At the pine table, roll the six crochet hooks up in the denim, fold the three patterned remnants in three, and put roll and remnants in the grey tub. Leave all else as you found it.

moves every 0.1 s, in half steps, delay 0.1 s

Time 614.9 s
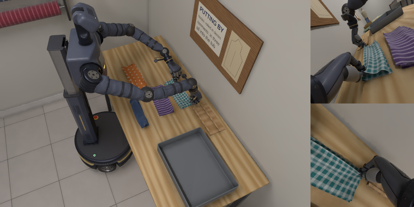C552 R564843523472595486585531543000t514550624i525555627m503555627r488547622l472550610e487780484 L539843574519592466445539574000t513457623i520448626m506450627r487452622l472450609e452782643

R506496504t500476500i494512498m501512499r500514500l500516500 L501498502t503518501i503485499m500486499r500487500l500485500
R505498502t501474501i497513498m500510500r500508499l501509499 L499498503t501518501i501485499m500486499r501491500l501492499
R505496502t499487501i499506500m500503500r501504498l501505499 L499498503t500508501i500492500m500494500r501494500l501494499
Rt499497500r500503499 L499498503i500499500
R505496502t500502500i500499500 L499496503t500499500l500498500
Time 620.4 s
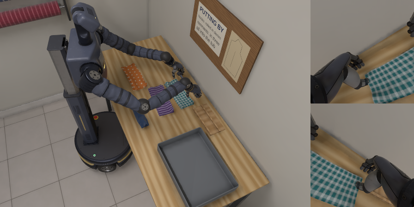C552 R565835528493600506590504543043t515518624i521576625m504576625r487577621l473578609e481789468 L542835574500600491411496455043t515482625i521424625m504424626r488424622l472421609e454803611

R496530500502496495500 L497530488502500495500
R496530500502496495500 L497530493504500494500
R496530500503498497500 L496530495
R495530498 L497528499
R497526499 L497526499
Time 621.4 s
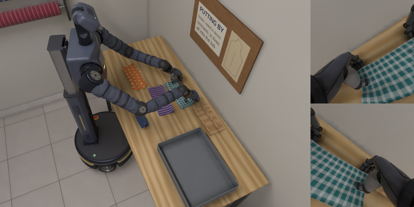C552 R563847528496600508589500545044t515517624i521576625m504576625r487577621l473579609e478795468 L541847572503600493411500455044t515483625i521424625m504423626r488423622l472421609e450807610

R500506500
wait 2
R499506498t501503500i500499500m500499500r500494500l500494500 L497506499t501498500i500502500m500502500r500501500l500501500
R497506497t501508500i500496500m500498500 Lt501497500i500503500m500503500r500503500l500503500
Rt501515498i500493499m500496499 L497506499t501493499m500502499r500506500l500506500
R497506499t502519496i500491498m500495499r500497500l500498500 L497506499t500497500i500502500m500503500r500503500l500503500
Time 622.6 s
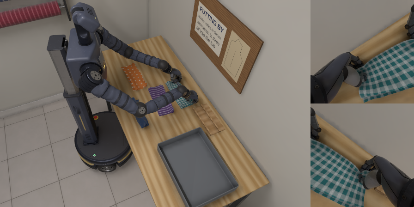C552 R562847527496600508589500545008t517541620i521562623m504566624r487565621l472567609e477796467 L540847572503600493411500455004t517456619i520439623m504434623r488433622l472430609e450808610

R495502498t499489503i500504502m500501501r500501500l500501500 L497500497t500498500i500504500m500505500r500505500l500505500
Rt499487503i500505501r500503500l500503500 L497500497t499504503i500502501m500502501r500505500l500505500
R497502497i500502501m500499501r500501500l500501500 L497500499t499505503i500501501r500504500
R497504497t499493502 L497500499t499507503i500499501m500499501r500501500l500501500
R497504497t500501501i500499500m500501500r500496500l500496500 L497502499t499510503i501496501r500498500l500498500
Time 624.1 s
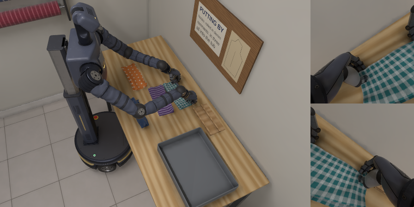C552 R561847526496600508589500545007t516539623i521561625m504562625r487559621l472561609e476796465 L539847571504600493411500455021t515472624i521436625m504436625r488435622l472434609e449809610

Rm500499500
Rt500496501 Lt500504501
hold
Rt499496501
Rm500501500
hold
Lt500503501
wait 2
R500498500 L500500500
R500490500i500501500l500499500 L500494500t500505501i500498500m500498500r500498500l501498500
R502488499t500495501i500503500m500502500r500503500l500502501 L500490500t500514500i500490500m500489500r500490500l501489500
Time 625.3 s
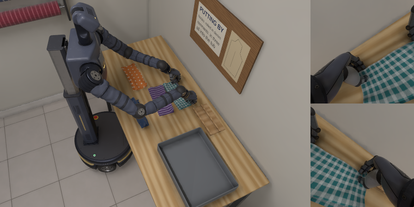C552 R560847526496600507589500545010t515537623i521561625m504563625r487557621l472560609e476796465 L539847571503600493411500455021t515472625i521436625m504436625r488435622l472434609e449809610

R502488499t500490501i500508501m500507501r500511501l500510501 L500488500t500514499i500489500m500488500r500489500l500488500
R498492501501500497500t500485501i500513501m500512501r500516500l500515500 L498492501t500507499
R494496500t500486500i500511500m500511500r501511500l500512500 L496498500501500497500t500500499
R490502498501500497500r500509500l501510499 L492500497
R490502498501500497500r500505500 L492500497501500497500t500498500
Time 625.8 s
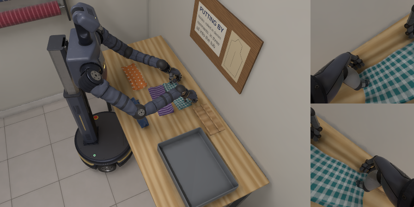C552 R560845526497600508589499545037t515521625i521574626m504574625r487572622l472573610e476796464 L538845571504600494411501455046t515485624i521424625m504424625r487424622l472421609e449809610

R492500497501500497500i500501500 L492502497503500497500
R492500497501500497500l500501500 L493502499503500497500
R493500499501500497500 L495500498501500497500
R495500498501500497500 L497500497
R497504499 L497506499499500498500
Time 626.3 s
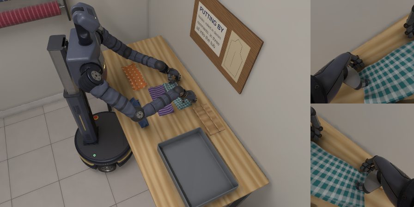C552 R558845525500600509589496545044t515517624i521576625m504576625r487577622l473579609e473798461 L537845570507600495411504455044t515483624i521424625m504423625r487424622l472421609e447810610

R498512501 L500512500e500500504
R498516501 L500514500
R500514500 L500512500
R500512500 L498514501
R500512500
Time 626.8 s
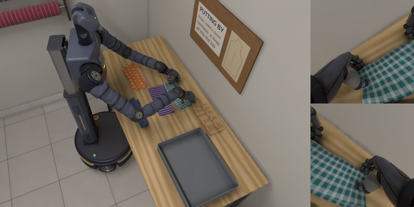C552 R558846525501600509589495545044t515517624i521576625m504576625r487577622l473579609e473799461 L536847570508600495411505455044t515483624i521424625m504423625r487424622l472421609e447810611

hold
Rt500499501
Rt500501501i500499500m500499500r500499500l500499500 Lt500499500i500501500m500501500r500501500l500501500
Rt501504500i500498500r500494500l500494500 L500512500t500497500r500505500l500506500
R497514499501500502500t501510499i500495500m500498500 L500512500501500502500t500500501r500502500l500501500
R497514499499500503500t501517496i500491498m500496499l500495500 L497512499t500497500i500501500r500504500l500504500
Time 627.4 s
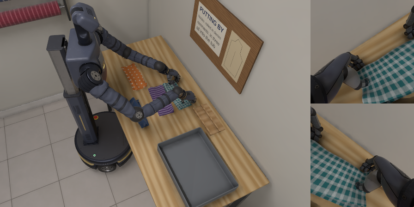C552 R558846525500600509589496545042t515518624i521575625m504576625r487575622l473577609e473799461 L536847570508600494411504455043t515482624i521425625m504424625r488425622l472423609e447810611

R499512498t502521495i499489498m500494499r500497500l500497500 L497512499501500502500t501489499i499506500m500503500
R500510500t501517496i499491498m500494499r500497500l500497500 L497512499501500502500t500498500i500503500m500504500r500501500l500501500
R497508499t500507499m500495500r500496500l500496500 L498512501501500502500t501491499i500504499m500502500r500502500l500502500
R497506497t500500501i500498500m500496500r500495500l500495500 Lt502480495i500510498m500505499r500503500l500504500
R497506497t500496502m500498501r500496500l500496500 L497510499t503471491i499514496m500507498
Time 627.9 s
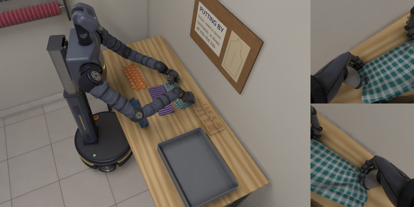C552 R557847525500600509589496545010t516540620i520562623m504568624r487568622l473570609e472799461 L535847569506600494411502455033t515477624i521430625m504427625r488429622l472427609e447810611

R497506497499500503500t500495502i501501501r500498500l500498500e501494493 L497508499t502476492i499513497m500508498r500504500l500504500
Rt499492502i501503501r500501500l500501500 L497506497t501491497m500506499r500505500l501504500
R496506495t499489503i500504501m500501501r500503500l500503500 Lt500499501i500504500r500505500l501505500
R494508496t499491503i500503501r500502500l500502500 L495504498t500503502i500503500m500501501r500506500l500505500
R494508496t499496502m500501501r500497500l500497500 L495504498t499505503i501501501
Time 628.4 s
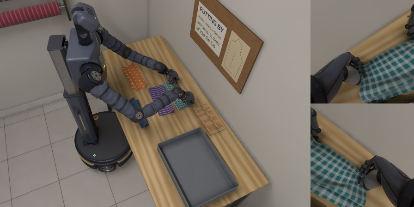C552 R556847525499600508589497545018t516534622i521565625m504567624r487566622l472568609e472799459 L535848569506600495411503455001t517455619i520440623m504437623r488436622l473435609e446810611

Rt500502500i500498500m500499500 L497504497t499507503m500500501r500504500l500503500
Rt500506499i500495499m500498500 L497506497t499507503i500499501m500500501
Rt500504499r500498500l500498500 Lt499507502r500502500l500502500
R497508499t499501500i500498500r500498500 Lt499507502i500499500
Rt499497501i500501500l500498500 Li500499500r500501500l500501500
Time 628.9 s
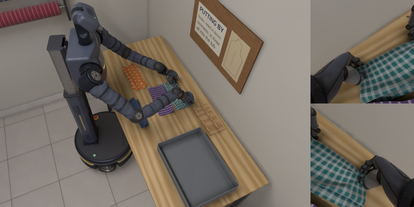C552 R555847524499600508589497545012t516538622i521562624m504566625r487563622l472564609e472799459 L534847569506600495411503455007t516460622i521440625m504436624r488441622l472439609e446811611

Rt499496501 Lt499506502
Ri500501500r500499500 Li500499501m500500501
Rt499495502i500501501 Lt499507503
Rt499495502 Lt499507502i500499500
L497508499t500506502r500501500l500501500
Rr500499500l500499500 Lt500505502i500501500
Li500501500r500501500l500501500
hold
Lm500501500r500501500l500501500
hold
R503506501t499491501i500503500m500503500r500504500l500504500
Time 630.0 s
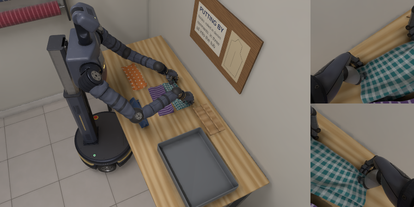C552 R555847524499600508589497545013t516537623i521564625m504565625r488560622l472562609e472799459 L534847569506600494411503455009t516462623i521439625m504437625r488443622l472441609e446810611

R505506502t499485502i500509501m500508501r500510500l500511501
R505504502t499481501i500512500m500511500r500515500l500514500
R505504502t499483501r500514500l501512500
R505506502t499486501l500508499
R505506502t499489500i500502500
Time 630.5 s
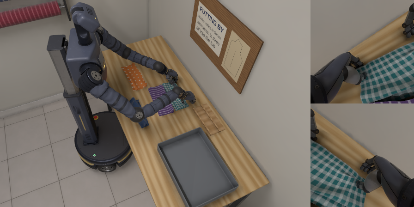C552 R557847525499600508589497545041t515520624i521576625m504576625r487576622l473577610e473798460 L534847569506600494411503455008t516462623i521439625m504438625r488443622l472442609e446810611

R507506501
R507506501t500493500
R507506501
R505506502t499497501
R503506503t499499501
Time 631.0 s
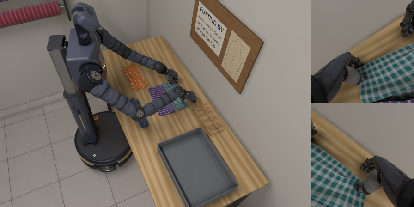C552 R559847526499600508589498545050t516512624i521577625m504577625r487578622l472580609e474797462 L534847569506600494411503455009t516462623i521439625m504438625r488443622l472442609e446810611

Rt499501501
Rt499503500
Rt499504500
R501506497t500504500i500497500m500497500r500497500l500497500
R500496500t500506500
R501486502501500497500t500510500i500495500m500496500r500495500l500494500 L499510498500500500500
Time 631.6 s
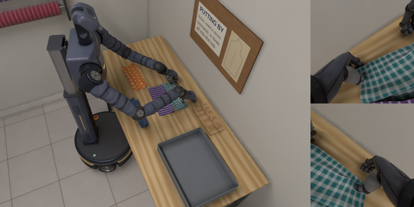C552 R559846526498600508589498545048t515513625i521576625m504575625r487577622l472578609e475797462 L534847569506600494411503455008t516462623i521439625m504438625r488443622l472442609e446810611

R498484501t500506500i500495500m500496501r500495500l500494500
R494490496t500508500i500495500m500496501r500494500l500494500
R491496495i500495500m500495500r500494500l500494500 L497510499t500504501
R494498496t500506500i500495500m500494500r500494500l500495500
R494498496t500506500i500495500m500494500r500494500l501495500
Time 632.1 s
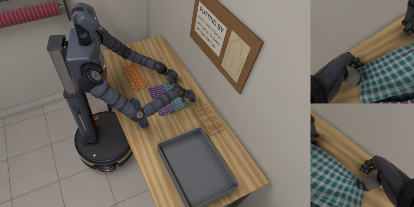C552 R557844525500600509589496545027t515525625i521567625m504568626r487567622l472568609e473797460 L534847569507600494411503455009t515462623i521439625m504438625r488443622l472442609e446811611

R492498497t500506500i500495500m500494500r500495500l501496500
R492500497t500503500i500498500m500498500r500496500l500496500
R494502496t501508498i500495499m500497499r500494500l500494500
R493502494t500502500i500499500m500499500r500499500l500499500
R492504492t500507498i500497499m500497499r500501500l500502500
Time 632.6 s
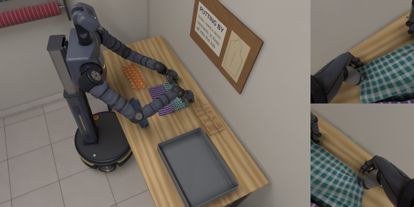C552 R555843524500600509589496545013t516533624i521561625m504562625r487560622l472561609e472798458 L534847569507600494411503455009t515462623i521439625m504438625r488443622l472442609e446811611

R494506492t499499500i500501500m500499500
R496508495 Lt500503501i500501500m500501500
R497508499m500501500 L498504501t500498499i500503499m500502499
R498510501 L501500502t501493498i500506498m500503499
R500510500 L503498503t502483493i500511496m500506498r500501500
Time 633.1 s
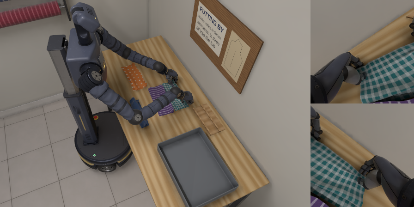C552 R554845523500600509589496545013t515533624i521561625m504561625r487562622l472564609e471799456 L534847569506600494411503455006t515461622i521441624m504439625r488443622l472442609e446811611

R500508500t500503500i500497500m500496500r500495500l500496500 L503494503t503474487i499515494m500508497
Ri500496500r500494500l500495500 L503494501l500501500
Rt500504500i500496500m500495500r500494500l500495500 Lt503477488i499515494m500505498r500501500
Rt500503500i500496500m500495500r500494499l500495500 L500498500t504476488i500516494l500502500
Rt500503500i500496500m500495500r500494499l500495500 Lr500502500
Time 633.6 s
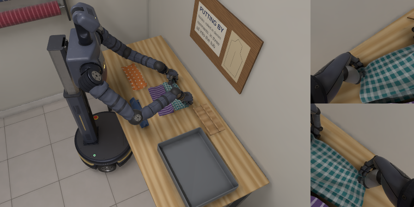C552 R554846523499600509589497545005t515537624i521557625m504556625r487554622l472558609e471799456 L535846569506600494411503455000t515455621i521443624m504444623r488445622l472443609e446810611

Rt500503500i500496500m500495500r500494500l500495500 Lt504476487i499517493m500506498l500502500
Rt500504500i500495500m500494500r500495500l501495500 Li498518493r500502500
R500502500t500505500i500495500m500494499l501495500 Lt504476487
Rt500506500i500494499m500494499l500496500 Ll500501500
Rt500505500m500496499 Lt505475487i501519493m501506498r500501500
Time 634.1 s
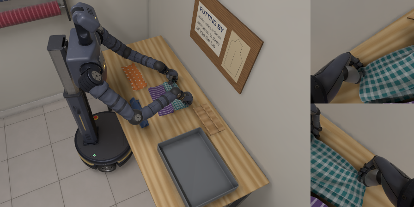C552 R554846523500600509589496545000t515538625i521553626m503552627r487547621l473551609e471799456 L535846569506600494411503455000t514455621i519443625m504445623r488447622l472445609e446810611

Rt501516494i499491497m501493497l500499500 Ll500501500
Rt503529487i498486494m501490495 Lt504474486i499519492r500501500l500501500
Rt504537480i498481491m502487493 Li495519492m500507497r500502500l500502500
R500502500t505534481i498480490 Lt503475486
hold
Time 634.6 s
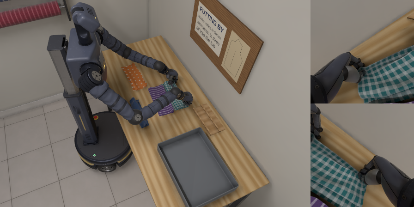C552 R554846523500600509589496545000t514544624i520550626m502548626r487547621l472549609e471799457 L535846569506600494411503455000t515454621i522443626m504446624r488449622l472447609e446810611

Li499520491
hold
hold
Rt505531483
hold
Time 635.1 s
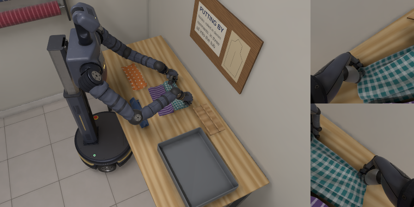C552 R554846523499600509589497545000t514546623i522550626m502548626r487547621l472549609e471799457 L535846569506600494411503455000t513454621i519443626m503445624r488450622l472447609e446810611

hold
R500498500 L501496502
R499492498 L498490501
R497484499 L497484499
R496478500 L497478497
R495474498 L497474497
R497472497 L495474498
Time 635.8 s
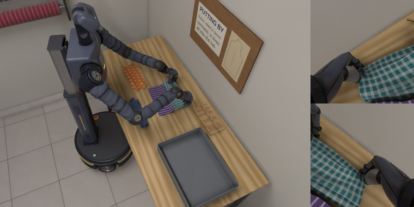C552 R553843523499600509589497545000t514546623i522551626m502548626r487547621l472549609e471799456 L534843569506600494411503455000t513454621i519443626m503445624r488450622l472447609e447810611

R497474497 L495474498
R496474500 L496474500
R496478500 L497476499
R497482499 L497484499
R499490498 L498490496
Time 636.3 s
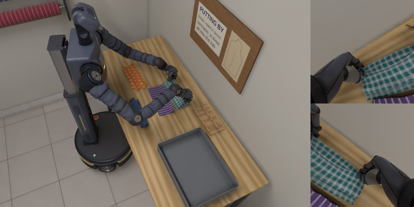C552 R552837522500600509589496545000t514546623i522551626m502548626r487547621l472549609e471797454 L533836569506600494411503455000t513454621i519443626m503445624r488450622l472447609e448809611

hold
hold
hold
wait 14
R497492499 L497492499
R495484498 L495484498
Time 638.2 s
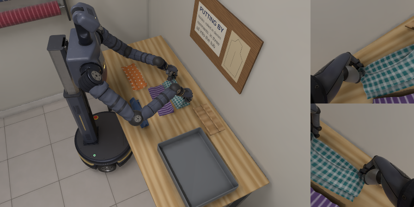C552 R552835522499600509589497545000t514547623i522551626m502548626r487547621l472549609e471797453 L533835568506600494411503455000t513454621i519443626m503445624r488450622l472447609e448809611

R492476497 L494476496e509492505
R492470497 L492470497
R491466495 L490468498
R491466495 L490468496
R491468495 L491468495
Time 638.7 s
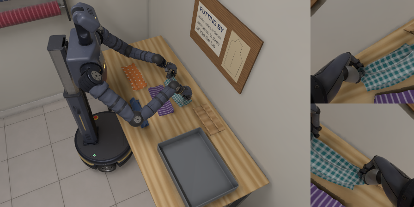C552 R550828521500600509589496545000t514547623i522551626m502548626r487547621l472549609e472796451 L531828567506600494411503455000t513454621i519443626m503445624r488450622l472447609e450807612

R491468495 L491468495
R491468495 L491468495
R490468498 L491468495
R492474497 L492474497
R495482498 L495482498
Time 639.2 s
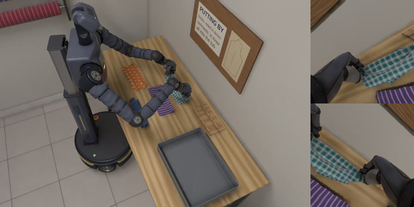C552 R547819520500600509589496545000t514547623i522551626m502548626r487547621l472549609e472793448 L529819566506600494411503455000t513454621i519443626m503445624r488450622l472447609e452805611

R497492499 L497490499
hold
hold
R497504499501498502500
R492512497 L500500500
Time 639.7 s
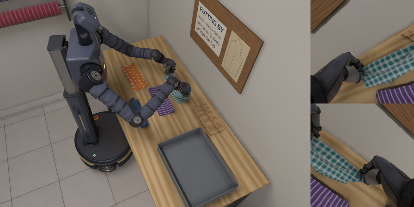C552 R547818520499600509589497545000t514547623i522551626m502548626r487547621l472549609e473793448 L528817566506600494411503455000t513454621i519443626m503445624r488450622l472447609e453805611

R488520496503496501500
R487526499505494502500
R489528500505494502500
R492528501505496502500
R493530503504496505500
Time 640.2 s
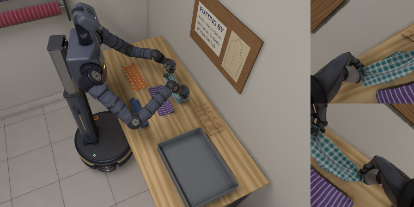C552 R544824519497599512587497549000t514547623i522551626m502548626r487547621l472549609e470795446 L528817566506600494411503455000t513454621i519443626m503445624r488450622l472447609e453805611

R495530504502494506500e500502500
R499532507501492508500
R503530507502492510500
R505528511501492513500
R505524511500492511500
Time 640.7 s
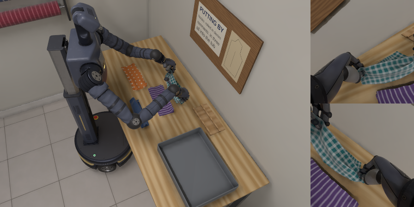C552 R543832521489598514584502554000t514547623i522551626m502548626r487547621l472549609e470796447 L528817566506600494411503455000t513454621i519443626m503445624r488450622l472447609e453805611

R510520513500492511500
R515518515498492510500
R521512519497492508500
R524512520498492510500
R524512522498492510500
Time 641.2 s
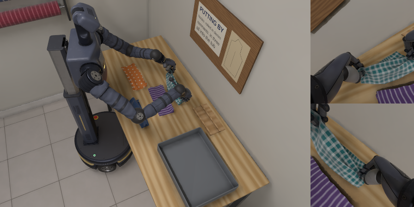C552 R547837525478597511579511561000t514547623i522551626m502548626r487547621l472549609e475794456 L528817566506600494411503455000t513454621i519443626m503445624r488450622l472447609e453805611

R524512520497494508500
R522510521494494507500
R522510521494492507500
R521510524494492507500
R520512522494494507500
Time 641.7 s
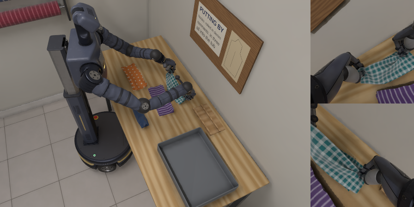C552 R553841531469595505573520566000t514547623i522551626m502548626r487547621l472549609e482789470 L528817566506600494411503455000t513454621i519443626m503445624r488450622l472447609e453805611

R516508517495494504500
R510506513497496503500
hold
hold
hold
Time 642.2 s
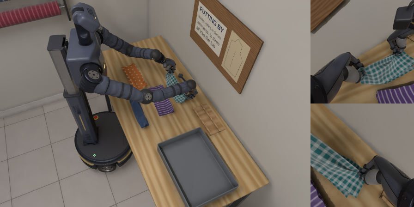C552 R556842534466594502570524568000t514547623i522551626m502548626r487547621l472549609e486782482 L528817566506600494411503455000t513454621i519443626m503445624r488450622l472447609e453805611

hold
R500500500
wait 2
R501498502t504524487i498483493m503492495r500503501l499502500
R503498501t502505496i499499498m502505498r499512501l498509501
R503496503t501483501i501513500m501515500r500523502l499521501
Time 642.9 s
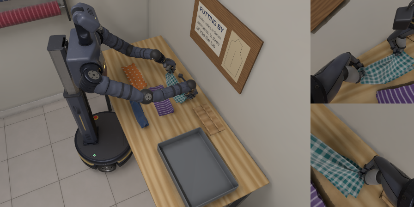C552 R556842534466594502570524567000t515547623i519554627m503550626r487551622l471552610e486782482 L528817566506600494411503455000t513454621i519443626m503445624r488450622l472447609e453805611

R504496505t500476502i501515500m501519500r500515500l500518500
R505494507t500477502i500514500m501518500r501508499l501510499
R504492505t500489500i500508499m501509499r500505499l502506499
R504492505501500497500t500497500m500503500 L500498500
R500492506502500495500 L500496500
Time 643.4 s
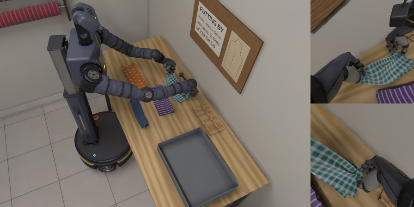C552 R557841536466594502570524567032t515523624i521569625m504571625r487569622l472571609e487780484 L528817566506600494411503455000t513454621i519443626m503445624r488450622l472447609e453805611

R499490507501498493500m500499500 L500494500
R495488509502498490500 L499494498
R493486509502500490500 L500492500
R489486511502500490500 L500492500
R491486510503500492500 L500492500
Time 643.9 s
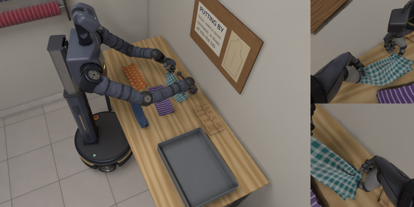C552 R556838538473596503571517568033t515523624i521570625m504570625r487571622l473573609e485784479 L528816566506600494411503455000t513454621i519443626m503445624r488450622l472447609e453805611

R491490510 L498494501
R494492507 L498494501
R496494506
L500498500
hold
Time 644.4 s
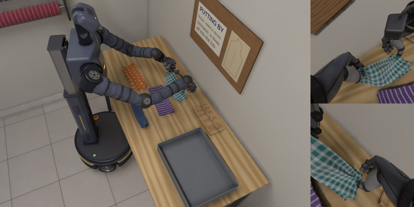C552 R555836540476597504571515569033t515523624i521570625m504570625r487571622l473573609e484786477 L528814566506600494411503455000t513454621i519443626m503445624r488450622l472447609e454804611

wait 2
R498500501
Rt500497500i500504500m500504500r500504500l500504500 L500498500
R499500498503500503500 L502494499
R502498499507500506500t500497500 L503486501
R504500498511502511500 L505480502e514482507
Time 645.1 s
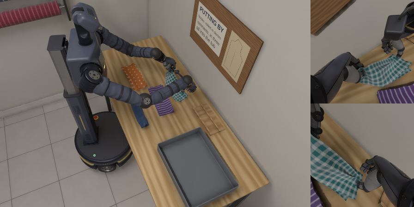C552 R555836540475597505571515569038t515521624i521574625m504573625r487574622l473576609e484786477 L528814566506600494411503455000t513454621i519443626m503445624r488450622l472447609e454804610

R504500498514502512500 L507474501e519474514
R502500499515502511500 L508474503e520474511
R502498499516502513500 L506474504e516478508
R503500497514504514500 L505472502e515480505
R504500498514504514500 L507472501
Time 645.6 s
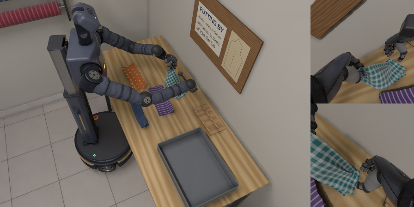C552 R555835540465592518571514569040t515520624i521574625m504574625r487575622l473577609e485784479 L530807567506600494411503455000t513454621i519443626m503445624r488450622l472447609e459798613

R502500499516502513500 L508472503
R504498498515502511500 L508472503
R505500496514502512500 L507472501
R504500498514502512500 L505474502
R502500499511502511500 L505480502e510484504
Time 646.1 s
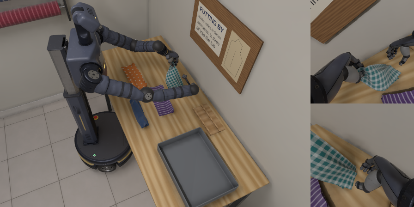C552 R556835540455584531571512569040t515519624i521574625m504574625r487575622l473577609e487779485 L532800567506600494411503455000t513454621i519443626m503445624r488450622l472447609e462794612

R496500500508502508500e514444544 L503486503e510482509
L501492502
hold
hold
hold
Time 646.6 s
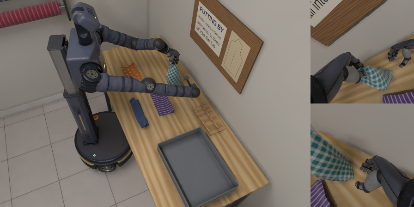C552 R555835541451579537571512569040t515519624i521574625m504574625r487575622l473577609e490769492 L533797568506600494411503455000t513454621i519443626m503445624r488450622l472447609e464791613

hold
hold
L500500500
hold
hold
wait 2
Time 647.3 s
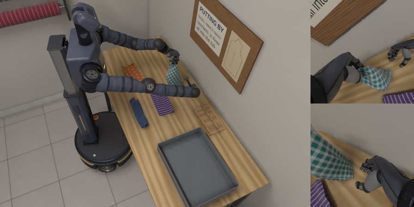C552 R555835540451579537571512569040t515519624i521574625m504574625r487575622l473577609e490769492 L533797568506600494411503455000t513454621i519443626m503445624r488450622l472447609e464791613

R505494496499502498500e495536467 L500496500
R501490493e483566438 L500492500
R495488489499502498500 L501490497
R493486488497504497500 L500488496
R490472482495508493500 L504480498e513478505
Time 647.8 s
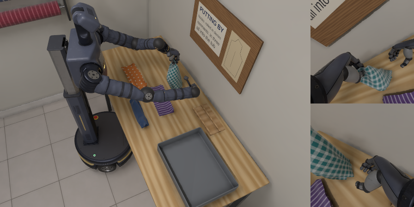C552 R555832538453581536573512567040t515519624i521574625m504574625r487575622l473577609e487781480 L533795567506600494411503455000t513454621i519443626m503445624r488450622l472447609e465790613

R485462474494508492500 L504472498e518464512
R482456466494510490500 L505466496e518468506
R481456465492510490500 L504466494e516476496
R479460465492510490500 L504468494e514476496
R480462467492510490500 L503472497e513474499
